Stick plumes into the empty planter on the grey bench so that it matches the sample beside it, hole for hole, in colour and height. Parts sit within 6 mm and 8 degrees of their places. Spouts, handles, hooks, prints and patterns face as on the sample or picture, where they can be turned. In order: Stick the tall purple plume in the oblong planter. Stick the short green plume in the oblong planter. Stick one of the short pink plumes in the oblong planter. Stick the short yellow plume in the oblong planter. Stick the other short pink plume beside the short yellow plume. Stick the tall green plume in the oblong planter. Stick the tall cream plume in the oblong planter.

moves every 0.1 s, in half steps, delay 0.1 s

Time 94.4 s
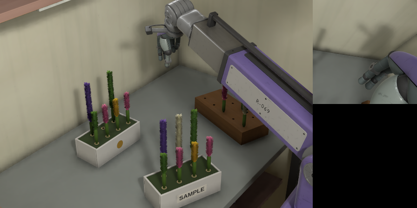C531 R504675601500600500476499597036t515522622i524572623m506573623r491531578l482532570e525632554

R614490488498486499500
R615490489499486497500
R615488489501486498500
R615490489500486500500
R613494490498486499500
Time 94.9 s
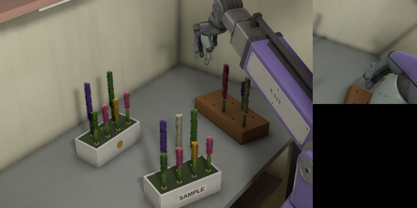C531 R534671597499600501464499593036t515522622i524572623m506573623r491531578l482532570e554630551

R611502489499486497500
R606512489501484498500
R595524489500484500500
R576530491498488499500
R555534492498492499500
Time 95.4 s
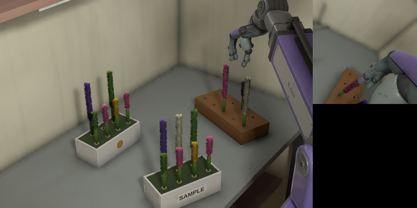C531 R560674595499600501451499587036t515522622i524572623m506573623r491531578l482532570e579632548

R533532497
R516526499501498498500
R504514500
R501506498
hold
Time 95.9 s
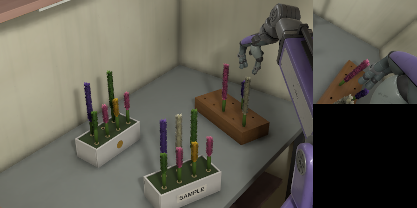C531 R567679594500600501449499586036t515522622i524572623m506573623r491531578l482532570e586637548

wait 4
R497502501
hold
hold
hold
R504516497
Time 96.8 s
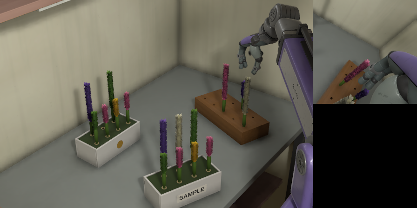C531 R566679594500600501449500586036t515522622i524572623m506573623r491531578l482532570e586637548

R505528498497500501500t500501501i500496500m500497500
R503524499t500504501i500495500m500494500
hold
Rt500502499m500498499
R500502500t501507498i500496499m500496499r500499498l501500499
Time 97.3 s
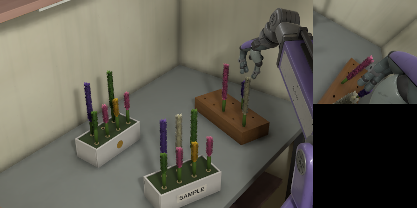C531 R567683594500600499449500586028t515525622i524568623m506568623r491531578l482532570e586640548

Rt500502500i500499500m500499500r500500499l500501501
hold
Ri500502500m500501500
R500502500500496500500t500496500i500505500m500505500
R500500500500490500500t500495500i500506500m500506500
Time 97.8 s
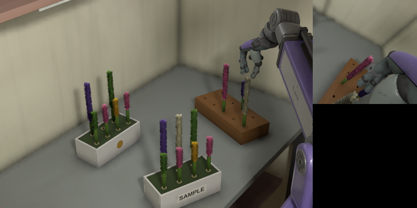C531 R567683594500600499448500586024t515528622i524567623m506567623r491532578l482533570e586640548

R500500500500484500500
R501498498501476498500
R499498497501470498500
R498496499502468501500
R498498499499470502500
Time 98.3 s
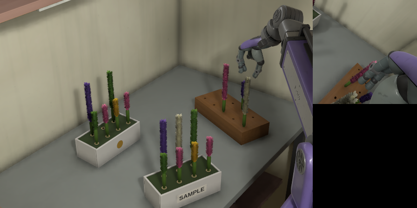C531 R567682593501600500433500574035t515523622i524572623m507572623r491532578l482533570e589639551

R498498499500474500500
R500500500500480500500
R500500500500486500500
R500500500500490500500
hold
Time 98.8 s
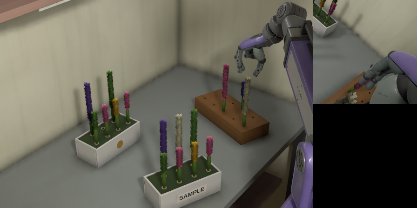C531 R567682593500600501420500560035t515523622i524572623m507572623r491532578l482533570e591638555

hold
R498494499499496502500
R499486497499490502500
R501480498499486502500
R503474499500484500500
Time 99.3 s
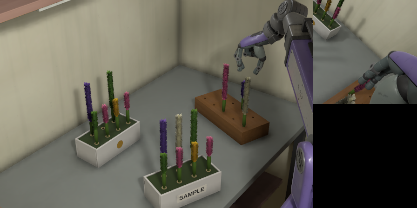C531 R566679593500600500417500555035t515523622i524572623m507572623r491532578l482533570e592637556

R503470499500488500500
R504470497500494500500
R504474497498502499500
R503482499498508499500
R501498503500512500500
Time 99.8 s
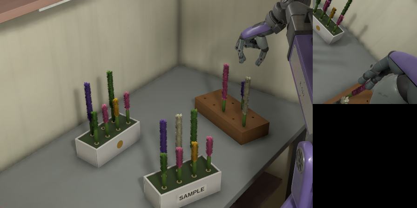C531 R567672593500600500414500551035t515523622i524572623m507572623r491532578l482533570e593631558

R498512504500514500500
R496528503500514500500
R495538502500510500500
R495536502
R497528501500502500500
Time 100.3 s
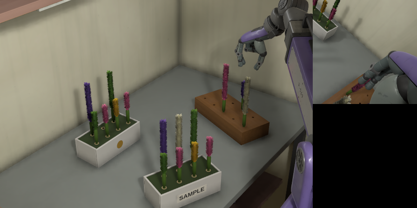C531 R567677593500600499419500559035t515523622i524572623m507572623r491532578l482533570e592634556

R500518500
hold
hold
hold
R501516498
R504532497t500503500i500497500m500498500
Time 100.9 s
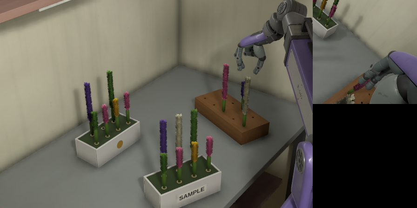C531 R566680594500600500420500560035t515523622i524572623m507572623r491532578l482533570e592637556

R504544497t500505500i500495500m500495500
R501548498t500507498i500497499m500497499l501500500
R501542498t500501500i500498500m500499500
R501532498t500503500i500497500m500497500
R500520500t500502501m500496501
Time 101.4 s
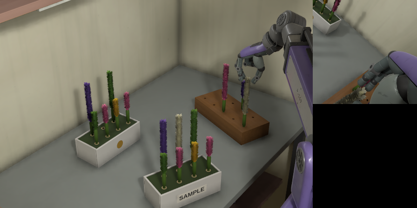C531 R567689593500600499420500560025t515529621i524568623m506569622r491532578l482532570e592645555

R500512500t500504500i500495500m500495500
R500506500t500504500i500495500m500495500
Rt500503499i500498500m500498499
R500502500t501510497i499496499m500495498r500499497l501499498
Rt500502500i500498500m500498500r500499500l500500501
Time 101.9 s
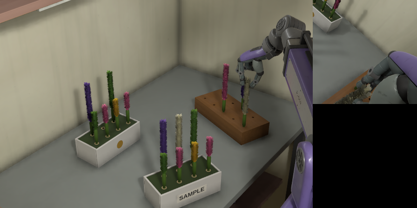C531 R567692593500600500420500560016t515532622i524563623m506563623r491532578l482532570e592647555

Rt500502499i500496499m500498500r500500499l500500501
Rt501508497i499493498m499497499r500499497l501500498
Rt501510496m499496498r500499496l502499496
R500498500r500499496
R500494500t502510497i499493499m500496499r500499496l502500496
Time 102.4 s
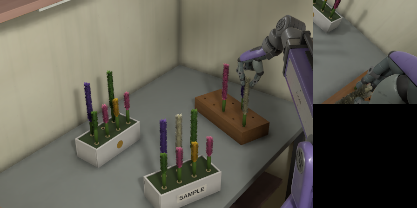C531 R567692593500600500420500560010t515535621i524561622m506560622r491530576l482532568e592647555

R500482500t502511496r500499496l501499496
R500468500i499492498r500499496l501499496
R500456500t502512496i498491498m500495498r500499496l501499496
R501448498i498491498r500499496l501500497
R500454500r500499496
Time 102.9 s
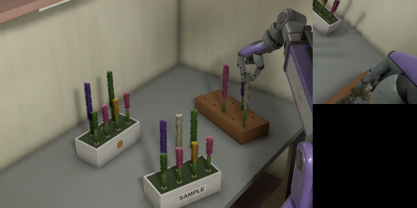C531 R567686593500600500420500560010t515536621i524561623m506559622r492529571l483530561e592642555

R500468500r500499496l500501498
R500484500t502513495r500500496
Rl500501498
Rr500500497
Rr500500497
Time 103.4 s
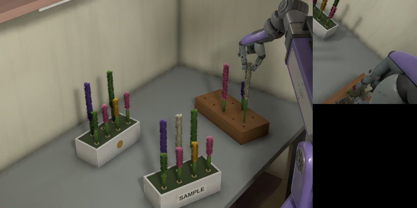C531 R567678593500600500420500560009t515535621i524560622m506558622r492528565l483531557e592635556

hold
R496502498
R481500497
R462498495
R437494491500498500500
R420490486500496500500
R405486484502494501500
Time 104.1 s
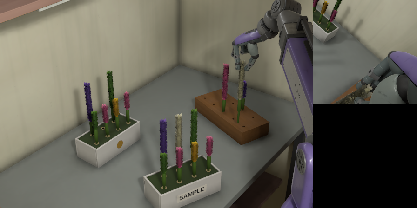C531 R560677592500600499419500559009t515535621i524560622m506558622r492528564l483531556e586635555

R395484481501492503500
R390484478t503515495r500501498
R389484476499494502500t503517494i498490498m500494498
R389488476500494500500t504519493i498489497m500493497
R389490476500494500500t504519492
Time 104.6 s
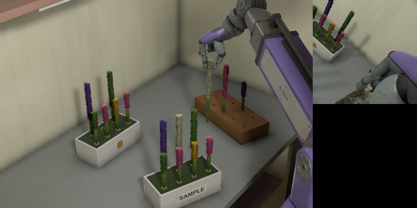C531 R533673587500600500416500555009t515535621i524560622m506558622r492529564l483531556e565631552

R392488470501492503500t503516493i499490497m500494497
R395484465501490503500t503518492i498489497
R396480461499488502500t503519492m499493497
R398478458499486502500
R397482460499486502500
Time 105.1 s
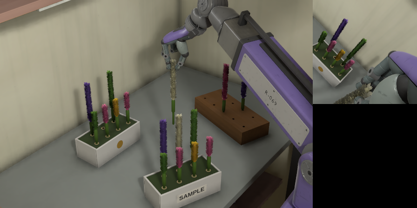C531 R505669579500600500412500548009t515536621i524561623m506558622r492529564l483531556e543627548

R396488466499486502500
R396500479
R398514493501496503500
R402530513502500501500
R404540530502504501500
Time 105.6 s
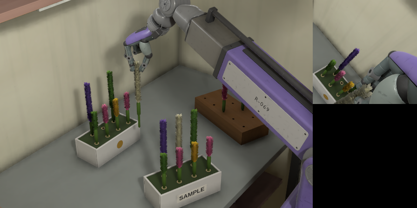C531 R478667572500600500408500540008t515536621i524561622m505558622r492529564l483531556e520625546

R413542544499504502500
R424534549499498502500
R438516547499490502500
R450500542501484503500
R465492534502480501500
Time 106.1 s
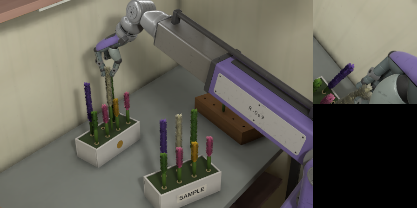C531 R457675582500600499408501539008t515536621i524561622m505558622r492529564l483531556e500631557

R476492526502480501500
R487500518502486501500
R493508510499490502500t502513495i499491497m501497498
R498508504
hold
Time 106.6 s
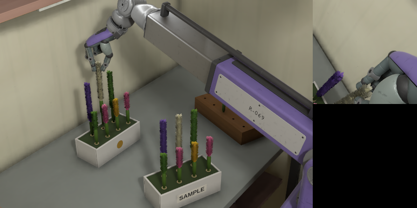C531 R450674588500600500403500525009t515536621i524561622m505558622r492529564l483531556e495630566

hold
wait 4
R503500499
hold
hold
R502502501
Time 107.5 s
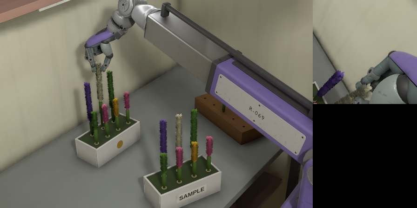C531 R450674588499600499403500524009t515536621i524560622m506559622r492529564l483531556e495630567

hold
R503504499t504513495m500496499
R504510496
R506514496
R504514497
R503514499
R500514500
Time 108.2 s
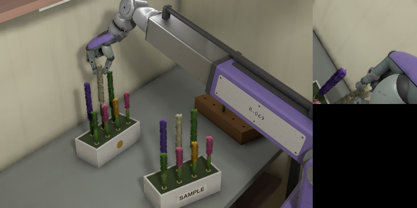C531 R451676587499600499403499524009t516535621i524560622m507558622r492529564l483531556e496632566

R502512501
R500512500501500498500t503516494i497490497m499496498
Rt503518493i497489497m499495498
Rt503519491i497487496m499494497
Rt504519492
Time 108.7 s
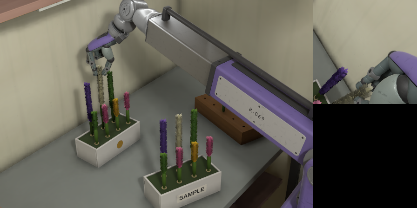C531 R451677587499600500403500524009t515536621i524561623m506558622r492529564l483531556e495633566

R502508501
R502498501
R502490501
R501490498
Rt502513495i498490497m501498499
hold
